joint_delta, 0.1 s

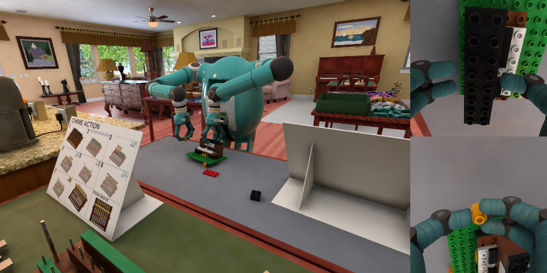R joints 79 35 -69 95 82 -90 -98, 420 -38 73, -9 2 -100, -99 13 9, 6, tips 0 -14 130, 12 9 131, -12 9 130. L joints 93 52 -93 120 -105 68 82, 389 103 70, 14 -3 -99, 98 -15 14, 43, tips 0 30 130, 12 -30 131, -12 -31 132. Torso joints 480. Base. Camera 1183 609 436, -78 -53 -33, -55 83 -4

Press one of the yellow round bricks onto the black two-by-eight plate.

R500500500500500500500494t500505498i500495498m500493496 L490493496493487495502499t500501499i500500499m500501499
